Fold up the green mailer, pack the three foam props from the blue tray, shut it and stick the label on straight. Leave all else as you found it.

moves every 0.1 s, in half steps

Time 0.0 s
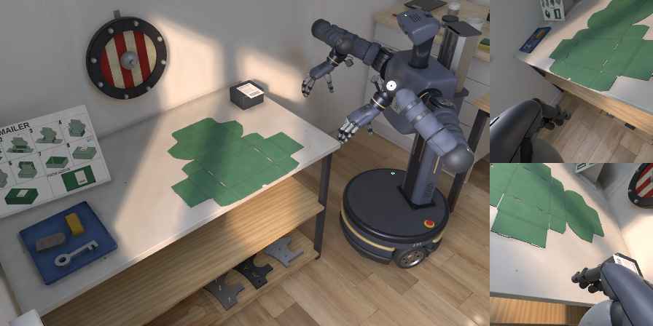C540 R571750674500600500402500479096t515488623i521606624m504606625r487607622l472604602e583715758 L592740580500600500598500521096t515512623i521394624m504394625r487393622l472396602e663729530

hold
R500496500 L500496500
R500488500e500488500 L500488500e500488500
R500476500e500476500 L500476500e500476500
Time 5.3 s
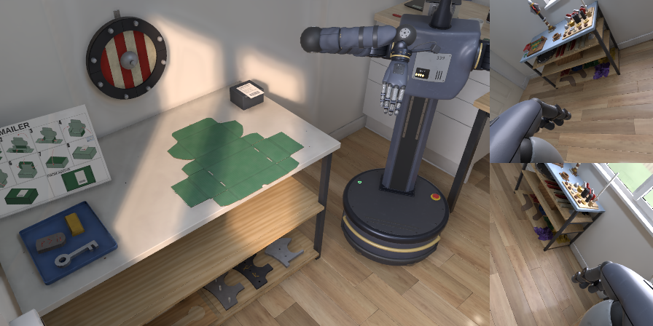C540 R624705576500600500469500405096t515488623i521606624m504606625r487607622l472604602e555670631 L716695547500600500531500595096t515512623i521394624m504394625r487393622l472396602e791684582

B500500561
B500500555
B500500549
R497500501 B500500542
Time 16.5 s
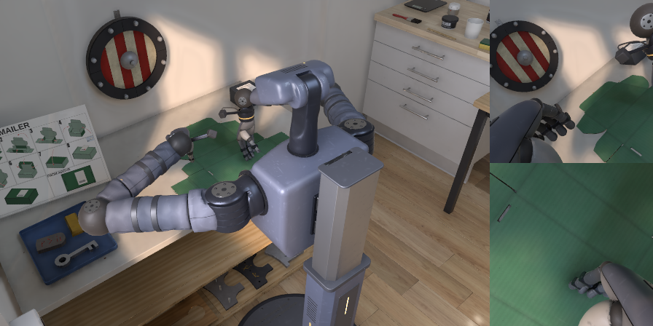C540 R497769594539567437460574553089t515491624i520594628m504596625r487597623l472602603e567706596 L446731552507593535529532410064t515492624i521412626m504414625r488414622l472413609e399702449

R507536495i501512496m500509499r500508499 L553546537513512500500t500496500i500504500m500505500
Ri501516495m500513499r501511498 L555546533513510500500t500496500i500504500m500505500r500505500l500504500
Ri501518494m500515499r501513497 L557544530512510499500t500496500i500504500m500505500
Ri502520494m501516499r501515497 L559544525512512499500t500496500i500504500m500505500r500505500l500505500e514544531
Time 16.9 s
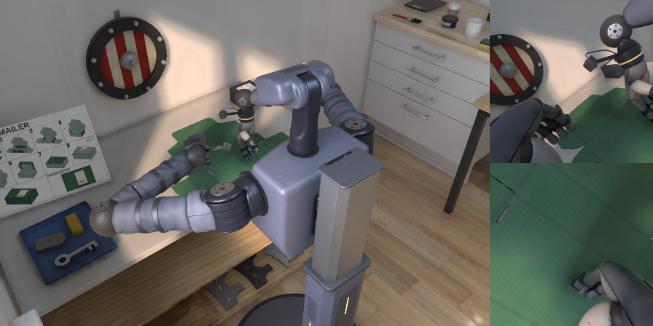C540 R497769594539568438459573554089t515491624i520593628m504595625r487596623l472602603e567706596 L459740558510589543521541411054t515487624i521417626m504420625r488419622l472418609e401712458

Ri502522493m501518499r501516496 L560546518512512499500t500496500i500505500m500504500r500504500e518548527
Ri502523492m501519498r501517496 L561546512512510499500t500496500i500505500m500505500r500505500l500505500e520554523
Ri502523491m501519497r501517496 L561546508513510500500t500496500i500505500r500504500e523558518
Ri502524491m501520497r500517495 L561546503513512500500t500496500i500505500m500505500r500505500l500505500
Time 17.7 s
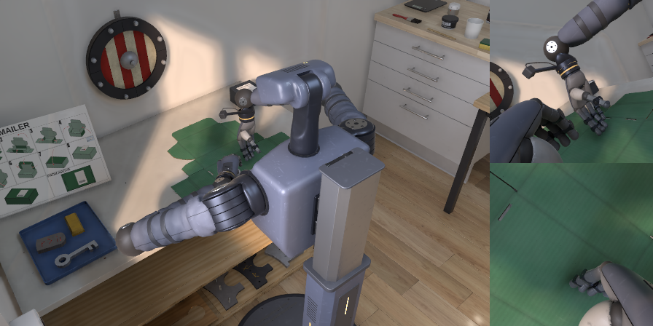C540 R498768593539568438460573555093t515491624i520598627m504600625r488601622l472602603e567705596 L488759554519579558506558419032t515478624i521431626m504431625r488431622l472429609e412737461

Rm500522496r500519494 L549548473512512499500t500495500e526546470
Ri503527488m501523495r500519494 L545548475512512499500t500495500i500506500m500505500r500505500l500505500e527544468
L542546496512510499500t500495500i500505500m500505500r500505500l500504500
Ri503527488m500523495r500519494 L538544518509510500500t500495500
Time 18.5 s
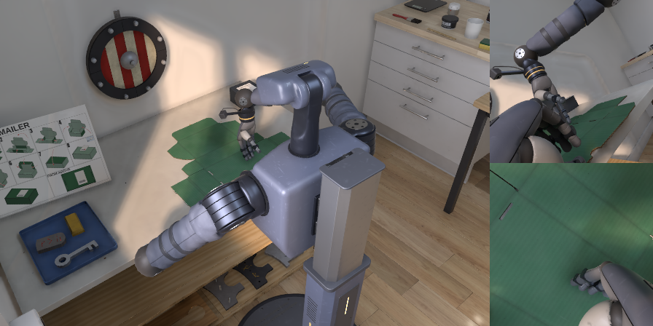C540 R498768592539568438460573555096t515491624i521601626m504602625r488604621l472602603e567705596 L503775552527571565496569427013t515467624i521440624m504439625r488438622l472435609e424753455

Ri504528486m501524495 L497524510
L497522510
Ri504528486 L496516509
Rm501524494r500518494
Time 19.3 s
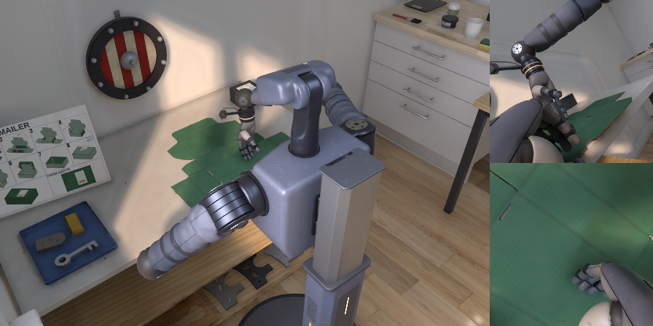C540 R498768592539568438460573555096t515491624i521604623m504602626r488604622l472602603e567705596 L503778552527571566497569427015t515468625i521438625m504439625r488438622l472435609e425755454

Ri503521491m501525493 L495506511
Ri502517493r499517493 L493506514e496494507
Ri502515495 L492506516
Ri502512496 L495508515
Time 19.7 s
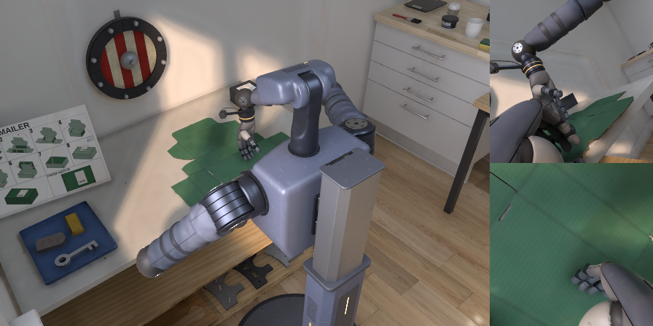C540 R498768593539568438460573555096t515491624i521603624m504602626r487604621l472602603e567705596 L502778554527571566497569427015t515468625i521438625m504439625r488438622l472435609e425754455

Ri502510497m501526493
Ri502508498r500517494
Ri501506499m501527493 L496504507
Ri501504499m501528492
R506540501i501503500 L492510512
R507536499i501501500 L489516519
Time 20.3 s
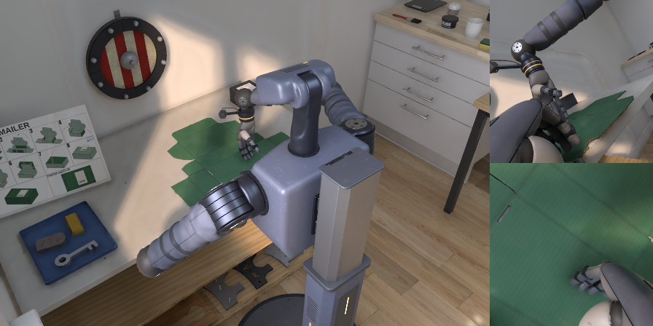C540 R498768593539568438460573555096t515491624i521601625m504601626r487604621l472602603e567705596 L502779554527571565497569427015t515468625i521438625m504439625r488438622l472435609e425754455

R507534499i501500501m501529492 L487512522
L488502521
Ri500499500m501529491 L489494517
Rr500517495 L490488515t498496499
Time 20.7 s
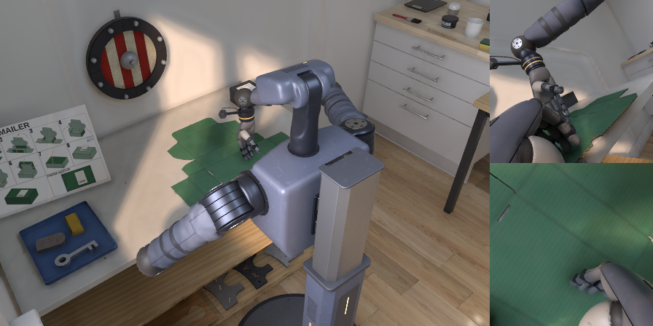C540 R498768593539568438460573555096t515491624i522600626m504602625r488604621l472602603e567705596 L500779556527571565497568427019t517473625i521438625m504439625r488438622l472435609e425754456

Ri500501499m500529491 L488484516
Ri500503499r499517495 L486480520t496492498
Ri500503499 L486474520t495489497
L486470520t493487497
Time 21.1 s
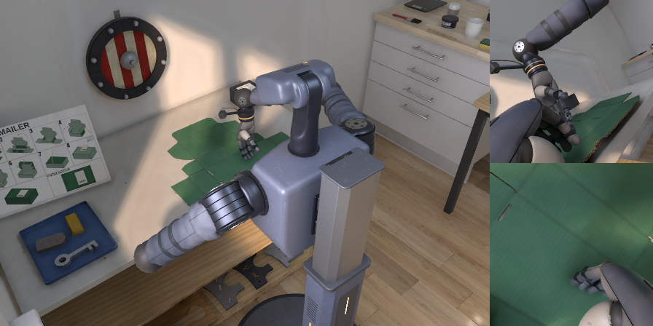C540 R498768593540568439460573555096t515491624i521602625m505603625r488605621l472602603e566705596 L499775558528571565497568427024t520478626i521438625m504439625r488438622l472435609e423752458

Rr499516495 L483460525502494505500t492484496e482478527
Ri499501500m499528492 L481446531502490510500t494485497e482472538
L474444540503488512500t495488497e487472545
Ri500502500r499515495 L466450550503484517500t497489497
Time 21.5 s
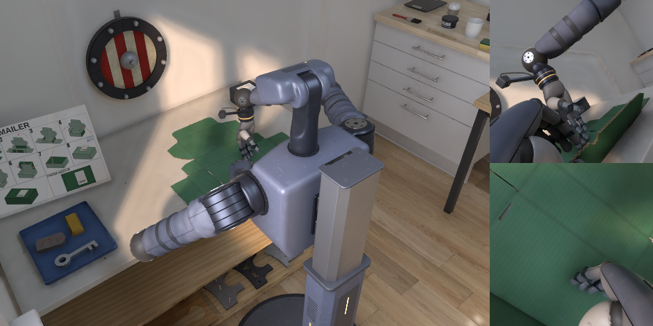C540 R498768593540568439460573555096t515491624i521602625m504603625r488605622l472602603e566705596 L495764563519571568497569428015t513468624i521438625m504439625r488438622l472435609e420747465

R509536500491500500500m499528492 L464470551505484518500
R510538498495500502500i500503499 L464494551503484517500
R515542492510500512500 L459510547501488512500t499494498e500494518
R520548486530500526500m499527492 L455514542t499496499e491486505
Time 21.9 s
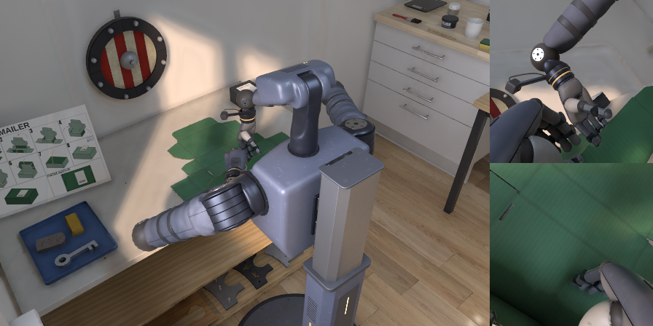C540 R498769592536575445455566560096t515491624i521601626m504602625r487604622l472602603e571705596 L488760572504571571497571429009t514463623i521438625m504439625r488438622l472435609e420745472

R524552483539500535500 L460514527t499498500e488488492
R525552481538500536500m499528493 L471512508t499501500e489492486
R520546483522500524500i500503499r500511496 L489500477t498504501e488496474
R511536492501500507500m499524495r500496501 L503486444t498506501e486498460
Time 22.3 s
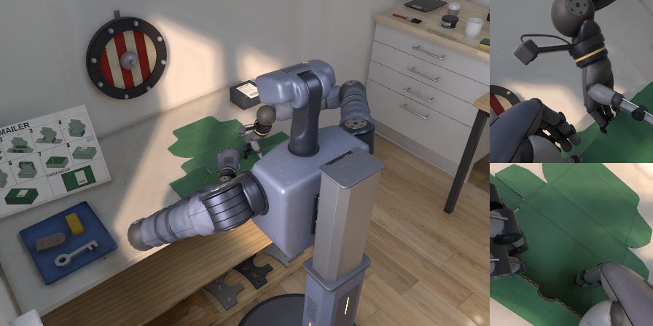C540 R501774589513596474442529576096t515491624i521601626m504607623r487619617l472602603e588706595 L482761572503571571497571429007t515461622i521438625m504439625r488438622l472435609e417742469

R504530500i500502499m499521496r501488504 L504494415500500500500t498506502e484500437
Rm499520497r501487504 L494512395t499505501e483498407
Rm500519497 L475534401500502500500t501503501e481488388
Rm500517498r500496501 L453554424498506499500e483474385
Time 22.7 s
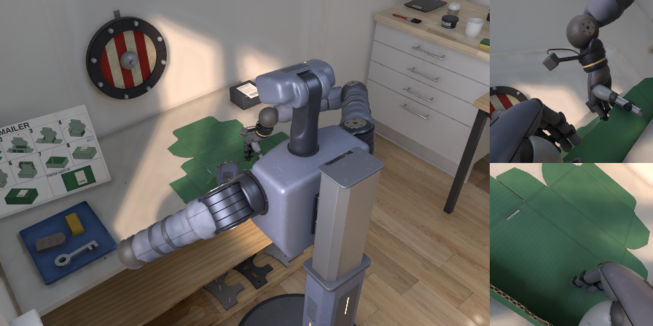C540 R501774589511596475441527576096t515490624i521599626m503607623r488605621l472602603e589706595 L481762550503570571497571430014t513467624i521438625m504439625r488438622l472435609e414741450

Rm500516498 L447566454e488476410
Rm500515499 L451566483498504499500t501500500e497486447
Rm501514500 L469548500
Rt500502501m501514500 L487522505
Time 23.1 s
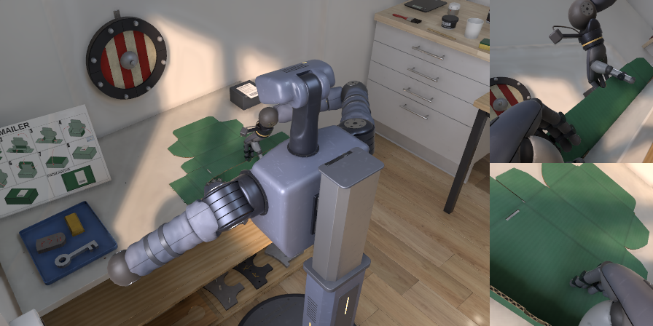C540 R501774589511596475441527576096t515489623i521599626m503606624r488604622l472602603e589706595 L471774543505570571495571430014t515468624i521438625m504439625r488438622l472435609e412738437

Rm501514500
Rt501500500m501512500l500502499
Rt500505502i500502500m500500501r500494500l500496502
Rt500510502i500499500m500496500 L499504506
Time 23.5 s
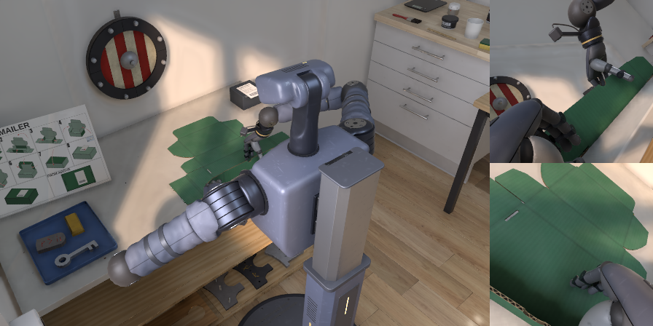C540 R501773590511596475441526577096t515490624i521599626m504605625r488603622l472603603e589706595 L471774543505570571495571430014t515468624i521438625m504439625r488438622l472435609e412738436

Rt500509502i501500500r500496500
Rt500504501i500501500 L502502501
Rt500499500i500503499m500500502
Rt500497499
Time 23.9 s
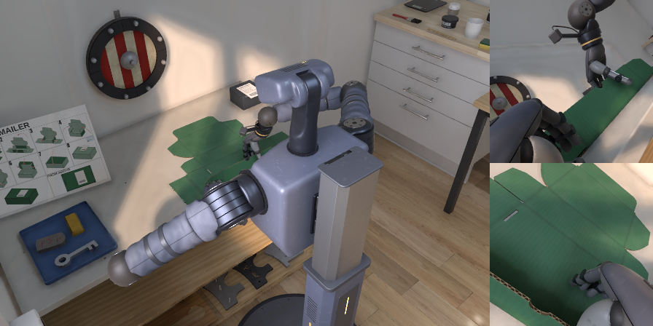C540 R500774590511596475441527576091t515495625i521600626m504602623r488599622l472598605e588706595 L471774543505571571495571430014t515468624i521438625m504439625r488438622l472435609e412738436

Rt500497499i500502499 L500502504
Rt500497499m500501503 L500502504
Ri500505499
Rt500499500
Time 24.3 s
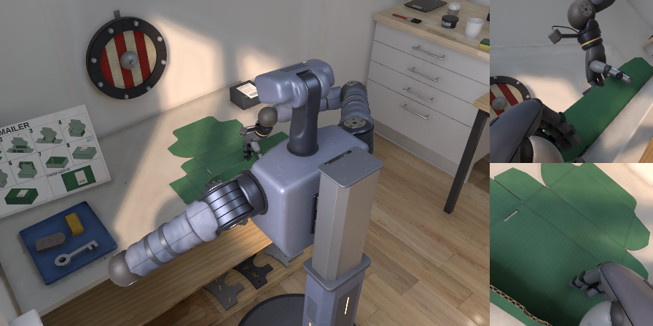C540 R500774590511596475441527576095t516491624i521599626m504603623r488599622l472598605e588706595 L471774543505571571495571430014t515468624i521438625m504439625r488438622l472435609e413738436

hold
Ri500502499 L493502510500502500500
Rt500501500 L459502542500512500500
L428502570500522500500
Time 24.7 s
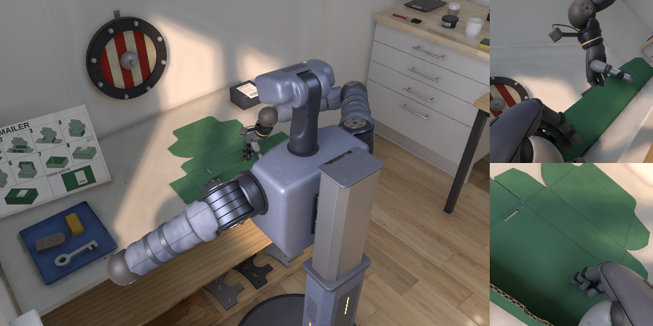C540 R500774590511596475441527576096t515489623i521603625m504603623r488599622l472598605e589706595 L468774547508570571492571430014t515468624i521438625m504439625r488438622l472435609e411736437

Rm500500502 L443502557498520499500
Rt499503501i500499500m500496502r500499500 L475502528498512499500e494492508
Rt500501500i500500501m500499502r500505500l500504498 L493502514500510500500e498498508
Rm500499503 L497502514500510500500r499497501e503504504
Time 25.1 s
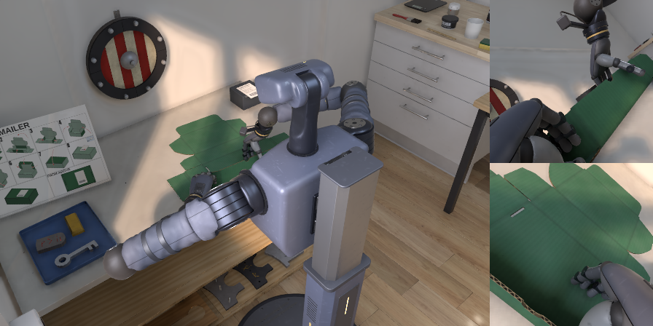C540 R500774590511596475441527576096t515490624i521602625m504604623r488599622l472599605e588706595 L461774554516570569484571432014t515468624i521438625m504439625r488440621l472435609e410734439

L497500514500510500500m500499500e507512499
Rm500498504 L497502514498510499500r499496501e509516500
Rt499500500 L507498517500512500500e517530497
R511528492488500492500m500498504 L522490524504516500500m499498500r500499500e546566493
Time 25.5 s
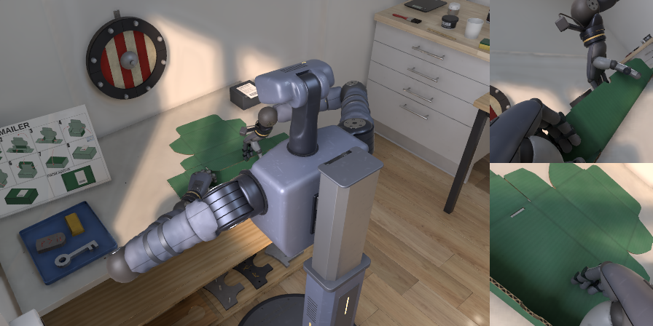C540 R500774590511596475441527576096t515490623i521603625m504604623r488603622l472602603e589706595 L461774557522570568478571433014t515468624i521438625m504440625r487436622l472435609e412738439

R511528492m500498504 L515492523503514499500m499497501r500501500e579596481
Rm500497504 L482510509496504500500e595596466
Rm500497504 L470518503495500502500m500494502e570564479
Rt500501500 L481516506496504500500m500496501e531528500
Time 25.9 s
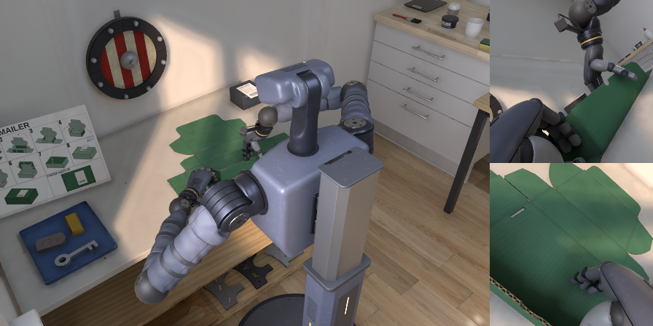C540 R500774590511596476441526576096t515490623i521603625m504605625r488603622l472602603e588706595 L460774558526571566474571434014t515468624i521439625m504438625r487437622l472435609e429756434

L492504512498508499500
Rt500503500 L496504527499522502500
Rt501504500m500497503 L500504547499546502500
L509502560500562500500m500499501
